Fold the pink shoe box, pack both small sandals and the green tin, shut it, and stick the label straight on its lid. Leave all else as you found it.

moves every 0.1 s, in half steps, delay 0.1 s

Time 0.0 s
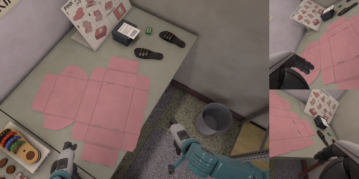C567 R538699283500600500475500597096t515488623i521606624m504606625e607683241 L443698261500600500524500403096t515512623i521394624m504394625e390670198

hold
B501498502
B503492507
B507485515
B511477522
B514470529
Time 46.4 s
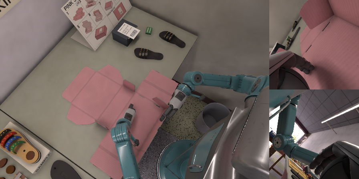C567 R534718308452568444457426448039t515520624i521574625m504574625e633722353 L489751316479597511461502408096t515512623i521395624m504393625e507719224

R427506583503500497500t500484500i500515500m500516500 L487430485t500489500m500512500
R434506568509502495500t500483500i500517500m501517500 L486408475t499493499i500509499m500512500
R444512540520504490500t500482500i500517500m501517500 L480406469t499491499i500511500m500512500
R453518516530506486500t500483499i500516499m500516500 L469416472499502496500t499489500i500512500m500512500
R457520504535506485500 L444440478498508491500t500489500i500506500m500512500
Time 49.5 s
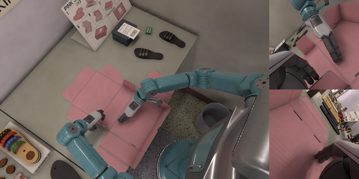C567 R492751325481597514433497426096t514484622i521607623m505607624e583713357 L455734307502600504447504415039t515480625i521427625m504426625e488692237

Rt505510504
Rt505511504 L497506503t501494500i500505500m500505500
R504538504500502494500t505511504i502500500 L497512503
Rt505511504m498498502 L497516503t500494500i500505500m500505500
R504538502t506512504i502499500 L497518503t500495500i500505500m500505500
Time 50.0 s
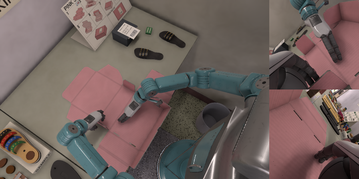C567 R492751325480597514433497426096t514485622i521607624m505607625e583713357 L455735307502600504447504416029t515475625i521432625m504431625e488693238

R504538502502504493500 L497518503497500500500t500495500i500505500m500505500
Rt507513504m498498502 L497518503t500495500i500505500m500505500
R504538502i502498500 L497512503t500496500i500505500m500505500
Rt508514504i502497501 L496508501t500496500i500505500m500505500
Rt509515504i501495501m498498502 Lt500495500i500506500m500505500
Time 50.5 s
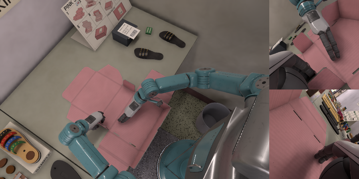C567 R492751324480597514432497426096t513485622i522607623m504607625e583714357 L456738307502600503447503416014t515468625i521439626m504438625e489693238

Ri501493502m498498502 Lt500495500i500506500m500505500
Rt510516505i501491503 Lt500495500i500506500m500505500
R506540503500504492500t510517505i501488504 Lt500495500i500506500m500505500
Rt511518505i501487504 Lt500495500i500505500m500505500
Rt511518505i501486503 Lt500498500i500502500m500505500
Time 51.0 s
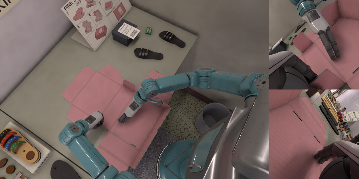C567 R492751324480597514432496427096t513485622i521605624m503606626e583714357 L455738307502600503447503415001t515462625i521446626m504446626e488693238

Rt512519505i500485503 Lt501488495i499509496m500503498
Lt502476489i499516492m500506496
Rt513520505 Lt504467483i498520489m500508494
Rt513521505m500499500
Rt513522505 Lt503468484i496521489m501508496
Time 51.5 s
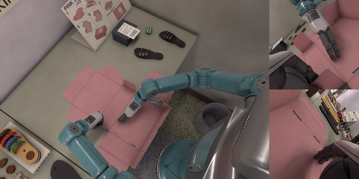C567 R492751324480597513432496426096t513485622i521605624m503606626e583714357 L455739307502600503447503415000t516460624i523449626m504448624e488693238

Rt514522505 L506496497500500506500
Rt514523505 L519486491502500511500i497522489m501509496
Rm500499500 L531480483506500519500
Rt514524505 L535482479509500522500
Rm501499500 L541488476513500523500
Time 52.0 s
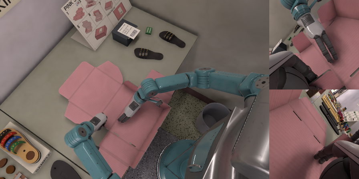C567 R492751324481597514433497426096t514485622i522605624m503606626e583713357 L461735304489599507447500415000t515460624i521448626m503447624e491702227

Rt515525505 L544496474516500526500
L544502471516500526500
Rt515525505 L544510471515500522500
Rt515526505 L542518472512500519500
R507540502 L542524472509500516500
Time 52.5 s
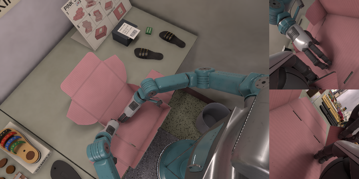C567 R492751324481597514433497426096t514486622i522606624m504607625e583713357 L470735299465591522447500415000t514460624i521449626m503448624e499713208

Rt515527505 L540528472505500509500
Ri499484504 L537532475503500503500t507468484i498522489m501508497
Rt515527505m501498500 L532536479e531520472
L529542479
L521536484
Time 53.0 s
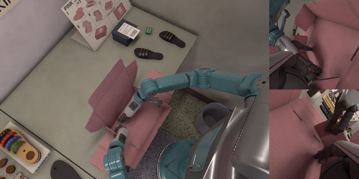C567 R492751324481597514433498426096t515487623i522606624m504607625e582713357 L479741293459587526447500415000t513460624i521449626m503448623e507718198

hold
Rt515526505i499484504
hold
Rt514525505i498484504m500497501 Lt510468484m501507498
R507512502t504513503i499486503m500493501 L504514499496498496500t511462479i498526485m502509496
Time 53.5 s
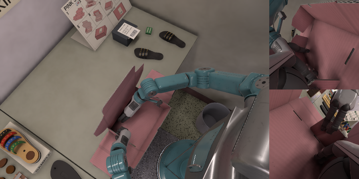C567 R492751324481597514433498426096t515488623i522606624m504606625e582713357 L479742293458587526447500415000t512460624i521449626m503448624e508718197

R511466503500502494500t501514502i499483502m500487501 L504512502496492496500t511461478i498527485m502510496
R513422502t500513501i501486501m500488500 L507508505496488496500t511461477i498527484
R510388502t498507499i501493499m500489500 L508508506496488496500
R521392508496500501500t498507499i500493499m500489500 L507508510497482494500
R534404520493502504500t499508499i500491499m500488499 L508508515497474494500
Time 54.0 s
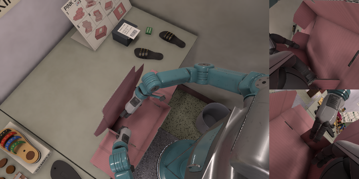C567 R495732325483598513432498426067t516506625i521587626m504589626e581708362 L480742294457588522456501410000t514460624i521449625m506448624e509720200

R558430534485504508500t500510500i500489500m500488500 L509508519497466494500
R583462549477508510500t500510500i500495500m500489500 L509508522498464491500
R598484557471510513500t500509500i500495500m500495500 L508508520498464491500
R602490559471510513500t500503500i500496500m500496500 L506510522498464491500
R602492559471510513500t500502500e651496520 L505510523499464490500t511460476
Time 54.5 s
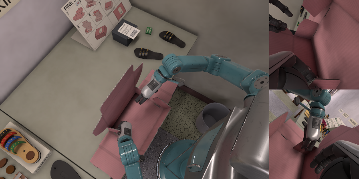C567 R513721335474597498429480433043t515518625i521576625m504576625e599708371 L481742298456589509483502401000t514460624i521449625m506448624e514724206

R600492560471510513500t501513497i500491498m500493498e654484509 L503510521498464489500
R600496560471510513500t500501500i500499500m500499500e653472496 L503514516498472491500
R598500560471510513500m500501500e645468481 L502518509
R592518560475510514500i500504501e625482459 L503524500
R586540562479508516500e599508437 L501526499
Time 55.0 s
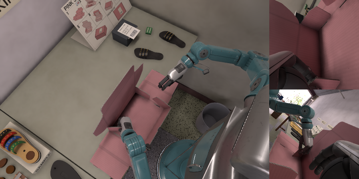C567 R542719351460588475428453449038t515520624i521573625m504573625e646703369 L482742302458591501505503400000t514460624i521449625m506448624e520727215

R579562563482508516500 L501526499
R569576561487508515500
R562584560489508515500 Lt507462478i498527485m499511494
R561588558491508514500
R561590555491508514500
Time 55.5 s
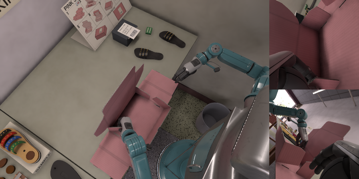C567 R558735365446578469433438460039t515520625i521574625m504574625e656709354 L482742302458591501505503400000t512460624i521449625m503448623e520727215

R560588554491508514500
R545568540492506510500
R520534519
R503512503500500500500
hold
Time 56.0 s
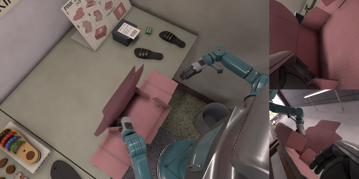C567 R569749375438571467437430466039t515520625i521574625m504574625e653715348 L482742302458591501505503400000t512460624i520449626m501448623e520727215

hold
R496532501
R491574502
R483600496e450526502
R474602483e446528497
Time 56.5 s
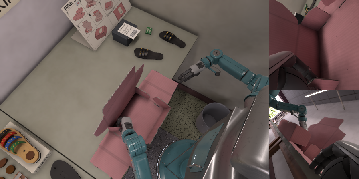C567 R568762374438571467437430466039t515520625i521574625m504574625e647719348 L482742302458591501505503400000t512460624i520449626m501448623e520727215

R460580468e451528491
R450552457e463524483
R457506471501496499500e486510491
R479452498500492500500e509492510
R489420515499488499500
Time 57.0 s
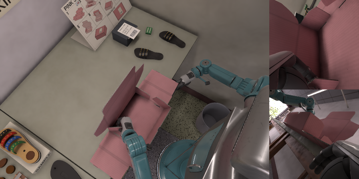C567 R558771367439571466438430465039t515520625i521574625m504574625e639724346 L482742302458591501505503400000t512460624i520449626m501448623e520727215

R487410515499486499500
R476410509500484500500
R467412503500484500500
R461418492500482500500
R454422485499480501500
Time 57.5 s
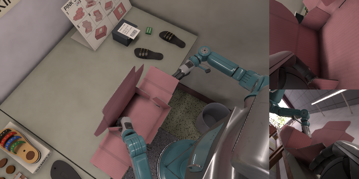C567 R553748369444572458443430457039t515520625i521574625m504573625e641718354 L482742302458591501505503400000t512460624i520449626m501448623e520727215

R447428478499478501500
R440432473500478500500
R438440467500476500500e443488536
R434448463500476500500m499501501
R431458457500476500500
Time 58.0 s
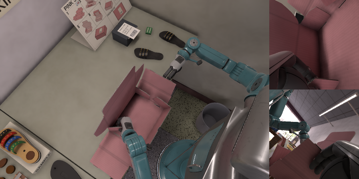C567 R539730362454572447453430446039t515520625i521574625m504573625e630716363 L482742302458591501505503400000t512460624i520449626m501448623e520727215

R430468450500478500500m499502501
R437476449499482501500m500503500
R449484449500490500500
R457494450503496497500
R463504450509500495500
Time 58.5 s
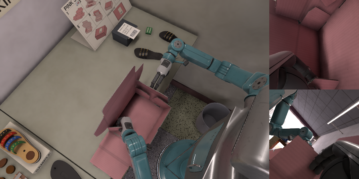C567 R523723347463572441462431439039t515519625i521572625m504573625e611716365 L482742302458591501505503400000t512460624i520449626m501448623e520727215

R470512455517500490500
R475518463528500483500
R481520474532500479500i500504501
R488518484534500478500i500505501m500503501
R492518491532500479500
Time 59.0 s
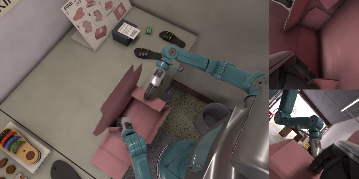C567 R519726340474587457454450426039t515519625i521572625m504575625e607714366 L482742302458591501505503400000t512460624i520449626m501448623e520727215

R492518491534500480500
R493522493535502479500m501500500
R495526494534502478500m501499500
R497524500526500481500m500498500
Ri500501500m500497500
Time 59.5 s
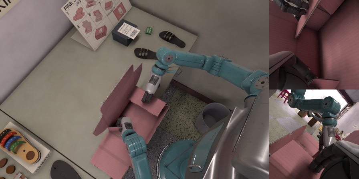C567 R517729338491599486448483416042t515520625i521576626m504578625e598708371 L482742302458591501505503400000t512460624i520449626m501448623e520727215

R501520504m500495500
Ri500499500
Rm500494500 Lt508463480i498526486m503511495
Ri500499500m500493500 L499520499t504481492i499513494m502505498
Ri500499500 L497514500t500501500i499500500m500501500
Ri500499500m500492500 L497508500i500499500m500499500
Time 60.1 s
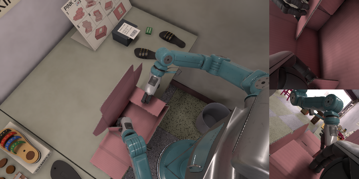C567 R517729338491599486448483416042t515519625i521575625m504577625e598708371 L482742302458591501505503400000t511461624i519448626m502447623e520727215

Ri500499500 L497502500t501501500i501498500m499498500
Rt500501500i500499500m500492500 L500484494507504493500t501500500i501498500m499497500
Ri500499500m500492500 L504462486520512490500t501502500i500497500m499497500
Rm499491499 L505448479529518487500t502509500i500489500m501490501
L507446478530518486500t503514500i500484500m502485502e498496450
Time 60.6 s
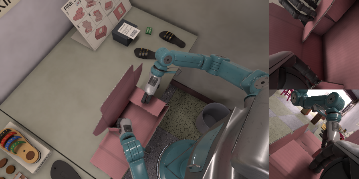C567 R517729338491599486448483416041t515519625i521574625m504576625e598708371 L483735299465593514498515401008t512466624i520443626m501442623e518726210

Rt500502499i500499500m499491499 L510446478532518485500t502515500i501483500m501483502e501496453
Rm500491499 L508446479533520486500t502510500m502490501e501494453
L515452478532520487500
Ri500498500 L531460480530518486500m502499500
Rm500491499 L560478483529520482500
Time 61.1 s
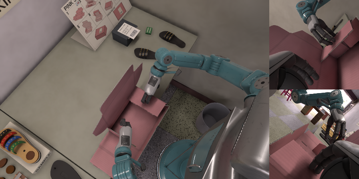C567 R517729338491599486448483416040t515519624i521574625m504575625e598708371 L487723295480588543486541410038t515480624i521427626m503426625e519725200

Rt500502500 L587494486527522479500
L603504488525522477500e571514460
L605506488525520477500e580512463
Rt500503500 L608506488525520477500e581508464
L607508490525520477500e579502468
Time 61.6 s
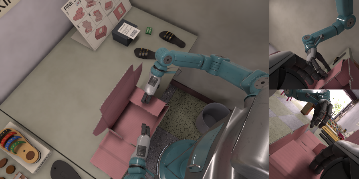C567 R517729338491599486448483416040t515519624i521574625m504574625e598708371 L516721291508574566481566428039t515480624i521426626m504426625e538728186

L592530500521514481500e582502480
Rm501491499 L571560516512502489500
L550586531503492494500
L532600538499486499500
L511584539497486500500
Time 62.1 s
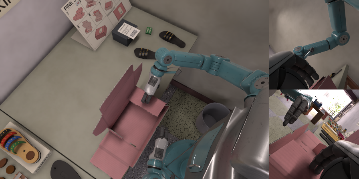C567 R517729338491599486448484416039t515520624i521574625m504574625e598708371 L533737296515566574488575435039t515480624i521426626m504426625e558728186

L493552536497488500500
Rm500492500 L477520531
Ri499498500 L469498525499498501500
L469492520e483508523
Ri500501500m500497499 L485494508
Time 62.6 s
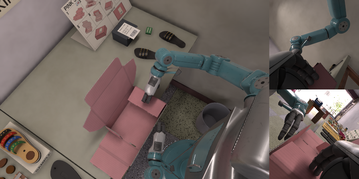C567 R517730339492599487448485416035t515521624i521572625m504569626e598708371 L529743303511567573490574434038t515480624i521426626m505428625e557731193

R501514501504500496500m500499499 Lm499498500
R501522501509500492500t499501500
R501524501510500491500m501500500 Lm499497501
Rm500501500 Lm499496501
Rt499501501m500503501
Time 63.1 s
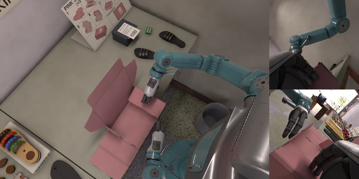C567 R517732339495600493447492415036t515521624i521574625m504569624e597707371 L529742303511567573490574434038t515480624i521426626m504428625e557731193

Rm500504502
Rm500504502 Lm499496501
R503506503496500501500t500500499m500505503
R503496503487500506500m500506503 L493498504m499495501
R503494503485500508500t501500499m500506502
Lm499496500
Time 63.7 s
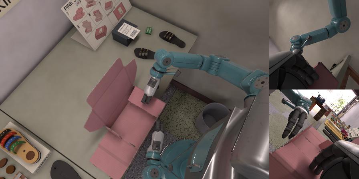C567 R518731339492599488448485416039t514520624i521574625m504574626e599708370 L528742303511567573490574434039t515480624i521426626m504426626e557731194

hold
Lm499498500
Rm500500501 Lm499499500
Rm500499500
hold
R500502500m500498500 Lm500499500
Rt501501501m500498500
hold
R500508500504500496500m500497499 Lm500499501
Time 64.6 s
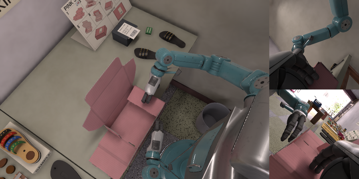C567 R518731339491599486448483416040t515520625i521574625m504576626e599708370 L528742303511567573491574434040t515480624i521426626m504425625e557731194

R500518500513500491500t501501500
R499518499515500489500 Lm500499501
R499512501m500497499
Lm499499500
Rt500501499
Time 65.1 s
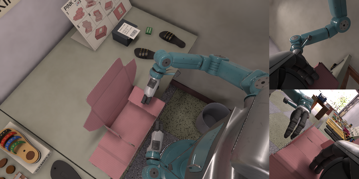C567 R518733338496600493447491415039t516520625i521574625m504575625e597707371 L528742303511567573491574434039t515480624i521426626m504426626e557731194

Rm500497500
R500502503497500503500 L497500503m499498500
R500492503488500508500m500497501 L493500504
R501488501487500506500 L493500504
R501492501493502504500t500501500
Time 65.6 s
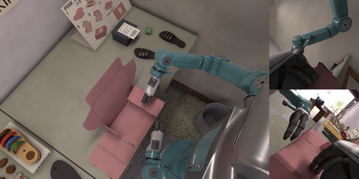C567 R518732339492599487448485416039t515519624i521574625m504573625e598708370 L527742304511567573490574434039t515480624i521426626m504426625e556731194

Lm500498500
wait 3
Rt500502500 Lm500499500
hold
Rm500499499
Rt500503500
R500508500506500497500
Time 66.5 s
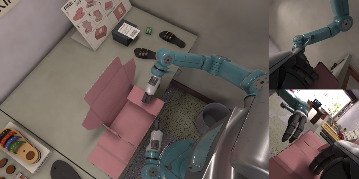C567 R518731339491599486448483417040t515519624i521574625m504573625e599708371 L527742304511567573491574434039t515480624i521426626m504426625e556731194

R499516499513500491500m500499500
R499518499515500489500m500499500
hold
Lm499499501
Rm500500501
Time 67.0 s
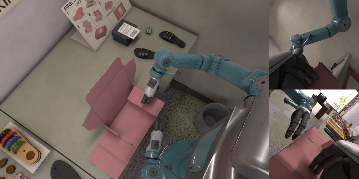C567 R518732339495600493447492416038t515520625i521574625m504573624e597707371 L527742304511567573491574434039t515480624i521426626m504426625e556731194

hold
R500510500 L500500500
R497510497
Rt500501500m500500502 L508482485499502499500
Rm500501502 L516454458497508500500
L510428448496516501500m501501499
Rt500501499 L490414453496522501500
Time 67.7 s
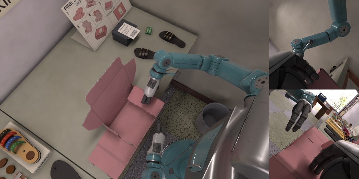C567 R518732338495600493447492416038t515520625i521574625m504572625e597707371 L530733297514568572486573433040t515480624i521426626m504425626e553729188

Rm500502502 L463424469491522508500
Rm500503502 L443448485485518516500e396494513
L429472497482512525500e398490525
L425490503480508529500e407484528
Rm499504502 L425498506479506530500e415480528
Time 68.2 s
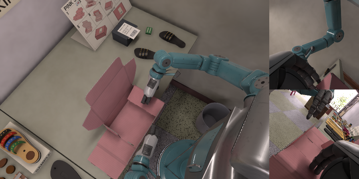C567 R517733338495600493447491416039t515520624i521574625m505572625e597707371 L515722292511580559466559427039t515480624i521426626m504426625e528727190

Rt500502500m499504502 L426500508479504530500
L427502509479504530500
L425502509480504532500
Rt500502501 L426502508480504532500
R499508499 L426502508479504530500
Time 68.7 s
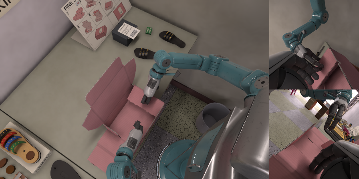C567 R517733338495600493447492416039t515520624i521574625m504574626e597707371 L497722294492589545451535421039t515480624i521426626m504426625e512721196

L426502508479504530500
L426502508479504530500
L436514507480504529500
L449530506485504525500
Rt500502499 L466548504491502514500
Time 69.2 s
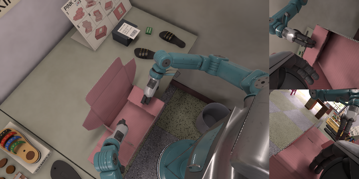C567 R517733338496600493447492416040t515520625i521574625m504575626e597707370 L476726295467590528441503419039t515480624i521426626m504426625e498712204

Rm500501500 L486558502497500506500
L497548500
L500524500
Rm500500501 L500506500
hold
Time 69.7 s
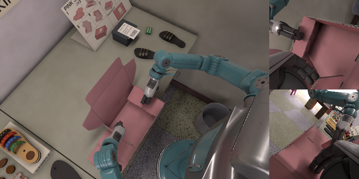C567 R517733338496600493447492416040t515520624i521574625m504575625e597707370 L475735295465590526441501419039t515480624i521426626m504426625e501714203

Rt499502500
hold
hold
Rm501499501 L501498499
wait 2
Rt499503500m500499500
hold
L501502501t500497500i500504499m500502500
L501506501497500497500t500495500i500506499m500504500
L501512501495498494500i500505500m500504500
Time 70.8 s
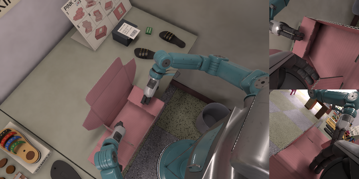C567 R517733338496600493447492416040t515519625i521574625m504575626e597707370 L475735295465590526441501419036t515479624i521428625m504427625e501714203

L499516501493498493500t500496500i500503500m500504500
Rm500498500 L499516501493498493500t500496500i500503500m500504500
Rt499503499 L499514501496498493500t500496500i500504500m500504500
L500514503496498493500t500496500i500504500m500504500
L499510501496500496500t500496500i500504500m500504500
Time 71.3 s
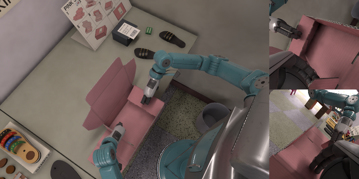C567 R517733338496600493447492416040t515519624i521574625m504575625e597707370 L475738295471593521443501418024t515473624i521435625m504434625e500714206

Lt500496500i500504500m500504500
Lt500496500i500504500m500504500
Lt500496500i500504500m500504500
Rt500504500m500497500 Lt500496500i500504500m500504500
Lt500496500i500504500m500504500
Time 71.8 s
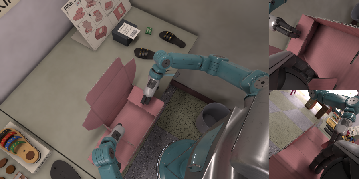C567 R517733338496600493447492416040t515519624i521574625m504575625e597707370 L475739295472594520443500418012t516467624i521441625m504440625e500714206

Lt500496500i500505500m500504500
L501502501t499496500i500505500m500504500
L506506497503496503500t499496500i500505500m500505500e515512492
Rm500497499 L513510496505492509500t500496500i500504500m500505500
L516514494507490510500t501496499i500503499m500501500
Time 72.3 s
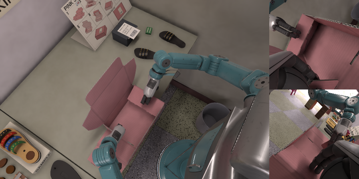C567 R517733338496600493447492416040t515520624i521574625m504574625e597707370 L476740295471594520444500417001t515462625i521446626m504445625e501714206

L516514494505492512500t503485494i499509496m500503498
L517516492505492512500t505475488i499515492m500506495
L517516492505492509500t506472487i499517491m500508495
Rm501497500 L512508495505494506500i497518492m500508496
Li496517492
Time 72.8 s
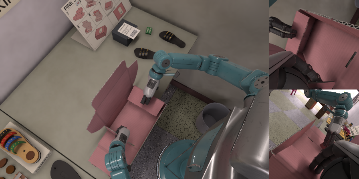C567 R517733338496600493447492416039t515520624i521574625m504574625e597708370 L479743293460589523451500413000t514460624i521449625m504447624e508719199

Lm501508496
Rm500497500
R500506500 L501502499t507469484i498521489m501510495
R496522504501498499500 L504506499499498501500t508464480i498524486m501512494
R490540509504498499500t500502500 L508508500500496503500t509463479i498525486
